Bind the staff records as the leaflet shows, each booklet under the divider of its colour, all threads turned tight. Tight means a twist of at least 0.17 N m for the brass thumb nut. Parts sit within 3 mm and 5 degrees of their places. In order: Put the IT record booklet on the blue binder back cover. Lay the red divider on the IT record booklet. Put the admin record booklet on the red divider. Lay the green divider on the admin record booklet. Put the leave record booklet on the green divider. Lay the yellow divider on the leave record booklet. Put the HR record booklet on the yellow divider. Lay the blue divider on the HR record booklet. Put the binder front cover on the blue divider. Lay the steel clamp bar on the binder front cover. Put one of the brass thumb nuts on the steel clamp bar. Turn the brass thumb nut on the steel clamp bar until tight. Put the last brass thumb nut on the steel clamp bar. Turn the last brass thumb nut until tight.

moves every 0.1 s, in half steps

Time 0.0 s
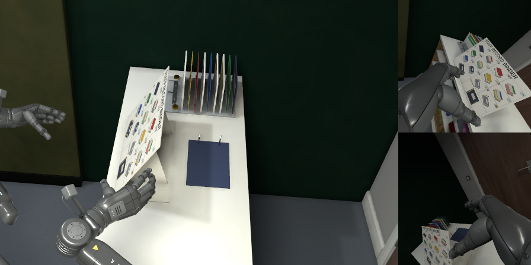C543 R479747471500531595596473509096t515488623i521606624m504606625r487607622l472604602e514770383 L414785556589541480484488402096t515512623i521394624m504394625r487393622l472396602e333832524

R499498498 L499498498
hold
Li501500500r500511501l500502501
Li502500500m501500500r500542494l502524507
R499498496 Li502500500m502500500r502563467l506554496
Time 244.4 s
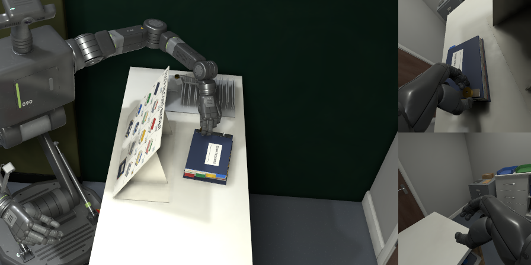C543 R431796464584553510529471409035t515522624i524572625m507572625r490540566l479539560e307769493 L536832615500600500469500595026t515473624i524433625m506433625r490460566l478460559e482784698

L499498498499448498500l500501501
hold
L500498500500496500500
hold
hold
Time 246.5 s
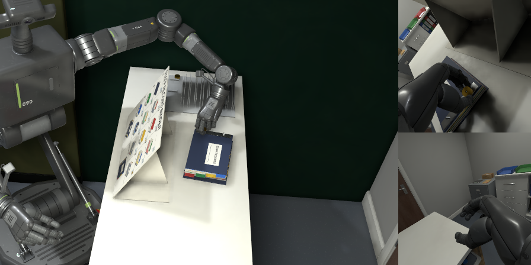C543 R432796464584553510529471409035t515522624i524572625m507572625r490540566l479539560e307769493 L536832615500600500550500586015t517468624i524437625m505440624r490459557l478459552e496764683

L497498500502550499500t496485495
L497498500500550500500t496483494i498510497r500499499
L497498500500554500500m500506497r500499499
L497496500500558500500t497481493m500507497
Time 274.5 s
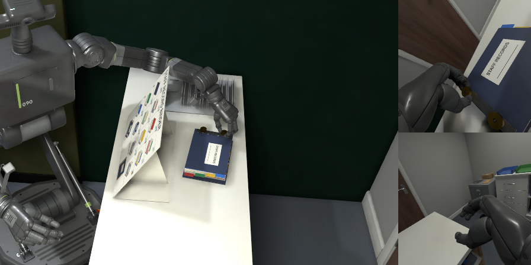C543 R432796464584553510529471409035t515522624i524572625m507572625r490540566l479539560e307769493 L555832612506600504422502562016t515468624i523437625m506436625r490457556l478458551e485805683

L498498501499556498500t502476491i499511497m499516493
L498500501499556498500t501479492i499508497m499514494
L498500501500556500500t500485495i499504498m500511495
L498498501500556500500
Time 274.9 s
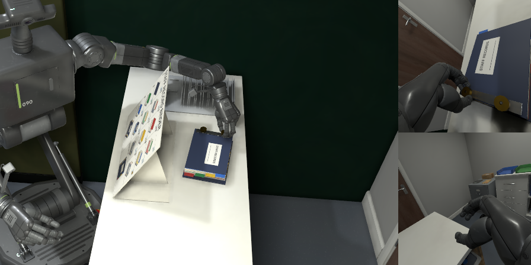C543 R431796464584553510529471409035t515522624i524572625m507572625r490540566l479539560e307769493 L555832612507600501450503587016t515468624i524438625m506437625r490457556l478458551e486803684

L498498501500558500500t500483494i499506498m500512495
L498498501500558500500t500484495i499506499
L498498501500556500500t500483494
L498498501500556500500
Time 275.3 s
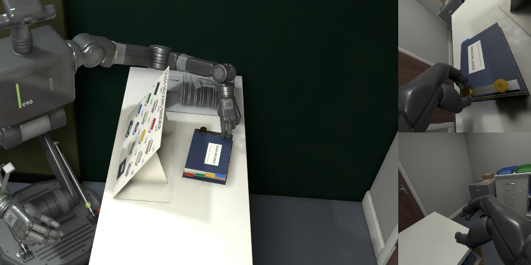C543 R432796464584553510529471409035t515522624i524572625m507572625r490540566l479539560e307769493 L555832612507600499481502598016t515468624i524438625m507437625r490457556l478458551e490800680

L498498501500558500500
L498500501500556500500t500485495i499505498m499511495
L498500501500538500500
Lt500486496i499504499m499510496
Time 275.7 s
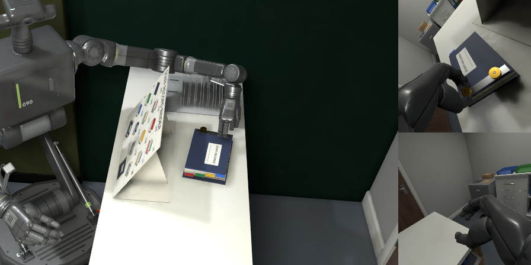C543 R432796464584553510529471409035t515522624i524572625m507572625r490540566l479539560e307769493 L555832613506600496520503598016t515469624i523438625m506437625r490457556l478458551e495799673

Lt501482494i499506498m500512495
Lt500483494i499505498m500511495
Lt501481494i499507498m500512495
L498498501500490500500t500490497i500503499m499506497
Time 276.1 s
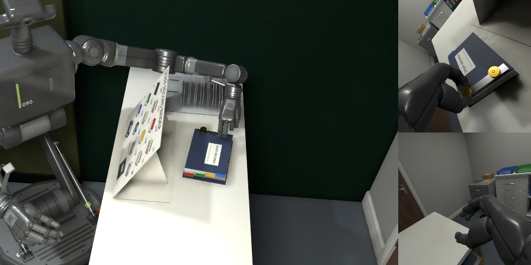C543 R432796464584553510529471409035t515522624i524572625m507572625r490540566l479539560e307769493 L556832613506600496521503598016t515468624i523438625m507437625r490457556l478458551e495799673

L497498500500474500500t500501500i500500501m499500500
L499498498501452502500i500499500m500499500
L500498500502432503500t501502500i500498500m500499500
L502498499502420506500t501502500i500497500m500498500
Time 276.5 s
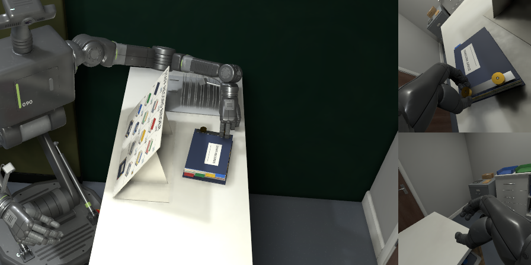C543 R432796464584553510529471409035t515522624i524572625m507572625r490540566l479539560e307769493 L555832613505600499494501600020t515470624i524436625m506435625r490457556l478458551e492799679

L500496497501418504500
L500496497499418506500
L499496498499416506500t500501500r500501502l500501501e482510519
L500498500498412504500i500499500r500502503l500500502
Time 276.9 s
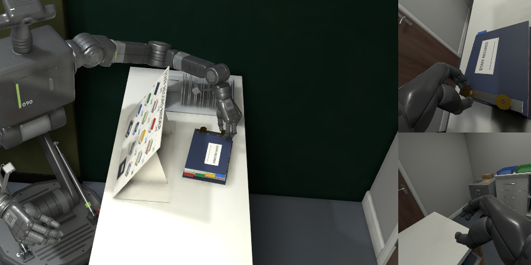C543 R432796464584553510529471409035t515522624i524572625m507572625r490540566l479539560e307769493 L556832613501600501442500582023t515472624i524434625m506433625r490458556l478458551e488799685

L499498498498414501500t500501500r500502506l501502505
L499498498498412501500l500501503
L499498498498410501500l501502505
L500498500500424500500r500500502
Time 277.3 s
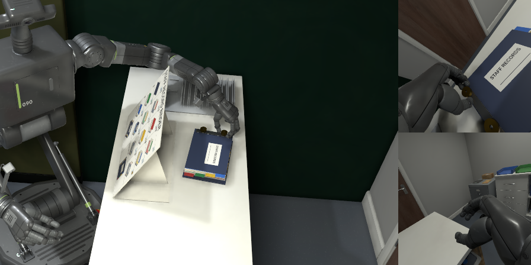C543 R431796464584553510529471409035t515522624i524572625m507572625r490540566l479539560e307769493 L556832612500600501410500543025t515473624i524433625m506433625r490460562l478460555e488801683

L500496500500456497500r500500502
Lr500500502l500500502
L498498501500498500500r500500502
Lm500499500
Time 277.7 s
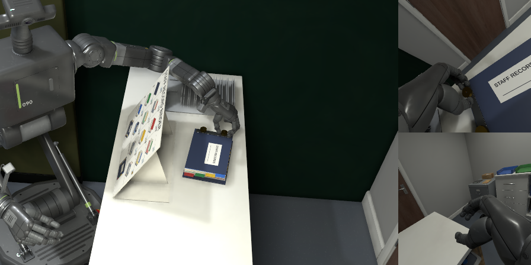C543 R432796464584553510529471409035t515522624i524572625m507572625r490540566l479539560e307769493 L556832612501600501402501517025t515473624i524433625m506433625r490460565l478461559e489802681

Lt500499500i500503500m500502500r500500501
L499498498t500497500i500505500m500504500
L499498498500504500500i500505500
L499498498500518500500t500497500m500504500
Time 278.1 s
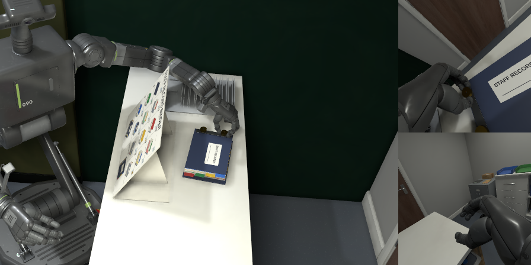C543 R431796464584553510529471409035t515522624i524572625m507572625r490540566l479539560e307769493 L556832612500600501402500518020t515472624i524437626m506436625r490460566l478461560e489802681

L500498500500534500500t501493499i499503499m500502499r500500499l501500499
L498498501500552500500t501486496i499506497m500505497r500500497l501500497
L498498501500562500500t502480493i499509496m500508496
L500498500500566500500t501480493i499509497r500500497l501500497
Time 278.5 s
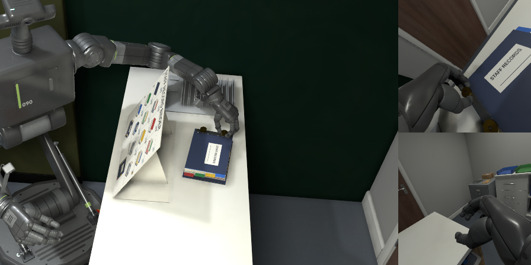C543 R431796464584553510529471409035t515522624i524572625m507572625r490540566l479539560e307769493 L555832612500600501412500547016t516469624i524438625m506437624r490460563l479461557e487800684

L500496500500562500500t501479492i498511497m500510496r500500497l501499497
L500496500499562498500t501476490i498512496m500511495
L500496500499562498500t501474489i498513495m499512495r500499497l500500498
L500496500500562500500t501475490r500499497l500500498
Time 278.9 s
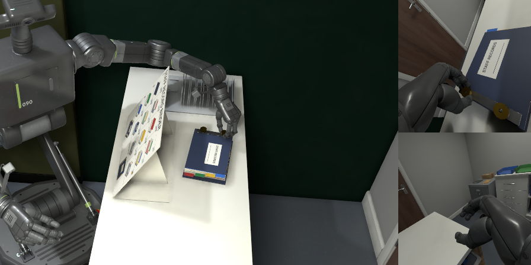C543 R431796464584553510529471409035t515522624i524572625m507572625r490540566l479539560e307769493 L555832612500600500438500579015t516469623i524439625m506438624r490460560l479460554e488798685

L500496500500560500500m499511495l500500498
L500496500500560500500t501476491i497511496r500499498l500499498
L500496500500558500500t501477491m500510496r500499498
L500496500500556500500t500478492i498510497l500499499
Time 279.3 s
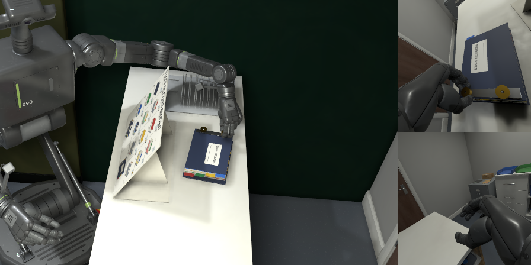C543 R431796464584553510529471409035t515522624i524572625m507572625r490540566l479539560e307769493 L556832612500600500473500596015t516469623i523439625m505438624r490458557l478459552e491797681

L499496498500554500500t500479492m501509496r500499499l500499499
L499498498500552500500
L499498498500552500500t500480492m500509496r500499499
L497498500502554499500t499480493i499509497m499508497
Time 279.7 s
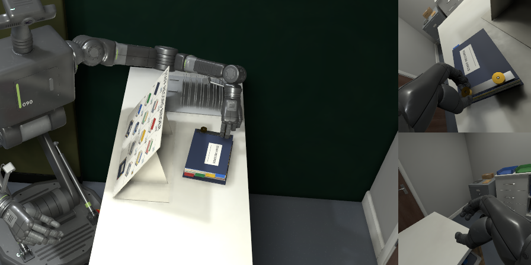C543 R432796464584553510529471409035t515522624i524572625m507572625r490540566l479539560e307769493 L556832612500600499508500600016t516469623i524439625m506438624r490458556l478458551e496797674

L497498500502554499500
L497496500502538499500
hold
hold
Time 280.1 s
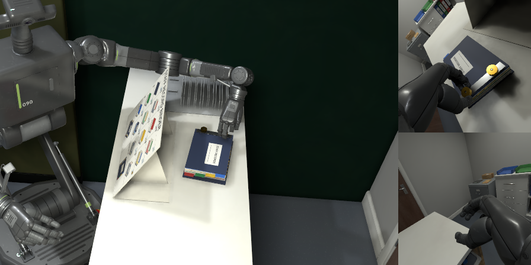C543 R432796464584553510529471409035t515522624i524572625m507572625r490540566l479539560e307769493 L556832612501600499533500594016t515469623i524439625m506437625r490457556l478458551e499796666

hold
L497498500501478502500t500490497i499504498m500504498
L499498498501456502500t501500500i500499500m500501500
L497496500500436500500t500501500m500499500
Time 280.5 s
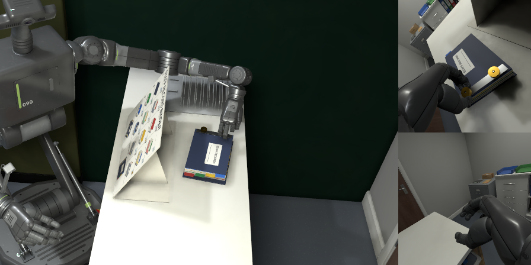C543 R432796464584553510529471409035t515522624i524572625m507572625r490540566l479539560e307769493 L556832612500600500520500598017t514470624i524439625m506437625r490457556l478458551e498797670

L497496500500428500500t501501500i500498500m500499500
L497498500500426500500t501501500i500498500m500498500
L498498501500430500500t500502500i500498500m500498500
L497498500499430498500i500498500
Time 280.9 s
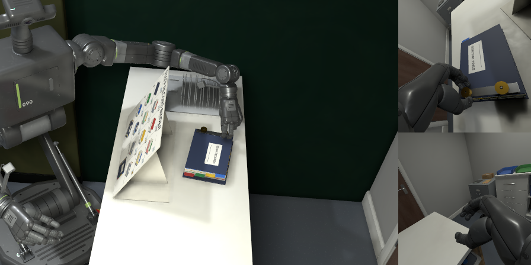C543 R432796464584553510529471409035t515522624i524572625m507572625r490540566l479539560e307769493 L556832612500600501474500596022t515472624i524436625m506434625r490457556l478458551e492795682

L500496500500428500500i500499500
L499498498500424500500i500499500r500500501e482502523
L500496500500422500500i500498500r500501502l500501501
L497498500500420500500r500502506l501502505
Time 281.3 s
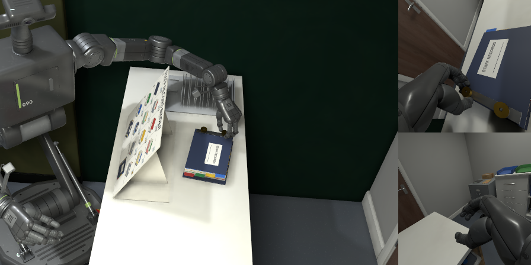C543 R432796464584553510529471409035t515522624i524572625m507572625r490540566l479539560e307770493 L556832612500600501431500572024t515473624i524434625m506433625r490458557l478459551e488795687

L497498500500420500500r500501504l500501504
L497500500500418500500m501499500r500501506l500501503
L500498500499420498500r500501505l501502503
L500496500499444498500l501501503
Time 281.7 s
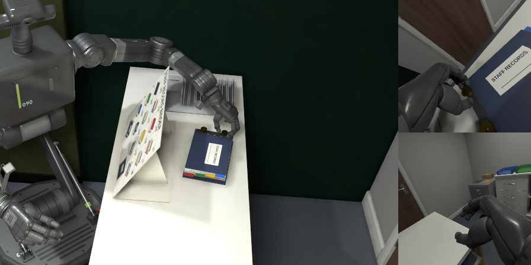C543 R431796464584553510529471409035t515522624i524572625m507572625r490540566l479539560e307769493 L556832612500600501404500527025t515473624i524433625m506433625r490460564l478461556e490795685

L499496498500474500500i499500500
Ll500500501
Lr500500501l500500501
Ll500500501
hold
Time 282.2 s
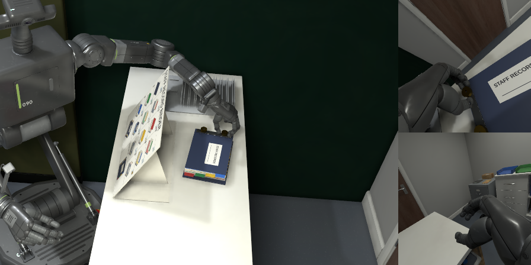C543 R432796464584553510529471409035t515522624i524572625m507572625r490540566l479539560e307769493 L556832612500600501401500516025t515473624i523433625m507432625r490460566l479461559e491796683

Le497508500
Le493530490
Le488554477
L500498500e485568469
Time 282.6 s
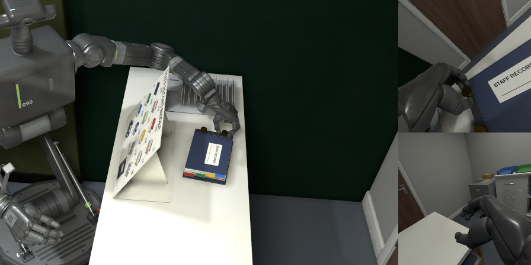C543 R431796464584553510529471409035t515522624i524572625m507572625r490540566l479539560e307769493 L556832612500600501401500516025t515473624i523433625m507432625r490460566l479461559e489801681

Le483570463
Le483564460
Le486546468
hold
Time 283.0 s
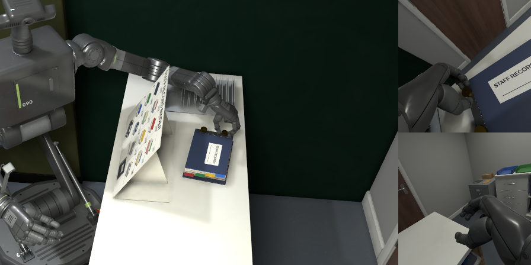C543 R431796464584553510529471409035t515522624i524572625m507572625r490540566l479539560e307769493 L556832612500600500401500516025t515473624i523433625m507432625r490460566l479461559e487813674

hold
hold
Lt500498500i500502500m500504500
L500498500500504500500t500497500i500503500m500505500
L500498500500516500500i500503500m500505500
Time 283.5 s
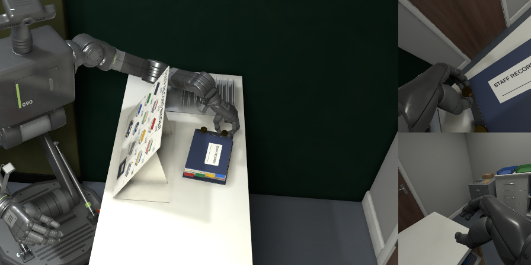C543 R431796464584553510529471409035t515522624i524572625m507572625r490540566l479539560e307769493 L556832612500600501401500517022t515472624i523435625m507435625r490460566l479461559e486813673

L500498500500532500500t500497501i500503501m499500500
L498498501500552500500t500502501i500503501m500499500
L498498501500566500500t500495499i500501500m500504499r500500499
L498498501500570500500t501483494i499506497m500510496r500500497l500499498
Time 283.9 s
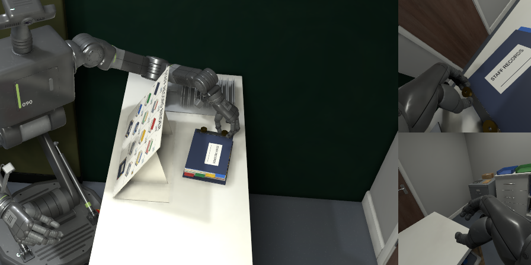C543 R431796464584553510529471409035t515522624i524572625m507572625r490540566l479539560e307769493 L556832612500600501411500546020t515472625i524437626m506436625r490460566l479461559e485811677

L498498501498566501500t503474490i498512495m499513494l501500497
L500496500497564500500t502480493i499510496m499510496r500500497l501499497
L499496498499564498500t501485495i499509497m500507497r500500497l501499498
L499496498499566498500t500484494m500507497r500500497l500500498
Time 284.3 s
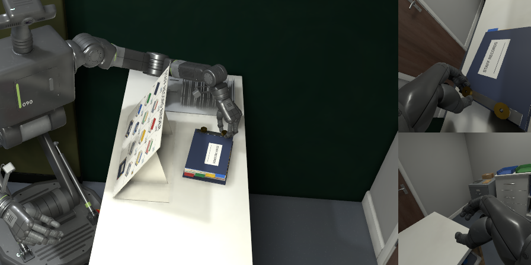C543 R432796464584553510529471409035t515522624i524572625m507572625r490540566l479539560e307769493 L556832612500600500435500576016t516469624i524437625m506439624r491460563l479461556e487808679

L497496500500566500500r500500497l500500498
L497496500500566500500r500500497l500500498
L497496500500564500500
L497496500500564500500t500484495r499499498l500499498
